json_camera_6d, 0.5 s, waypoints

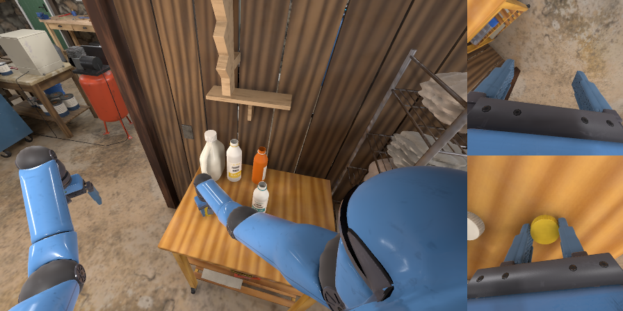R -126 272 991, 0 72 69, -86 35 -36, 42. L -515 173 682, 0 72 69, -86 35 -36, 94. Camera 1748, 0 -72 -69
{"right": {"position": [-0.126, 0.272, 0.991], "rotation": [0.503, 0.596, -0.626, -0.864, 0.348, -0.363], "gripper": 0.042}, "left": {"position": [-0.515, 0.173, 0.682], "rotation": [0.502, 0.598, -0.625, -0.865, 0.347, -0.363], "gripper": 0.094}}

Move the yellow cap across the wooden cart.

{"right": {"position": [-0.138, 0.277, 0.956], "rotation": [0.503, 0.597, -0.625, -0.864, 0.348, -0.364], "gripper": 0.033}, "left": {"position": [-0.515, 0.173, 0.682], "rotation": [0.502, 0.598, -0.624, -0.865, 0.347, -0.363], "gripper": 0.094}}
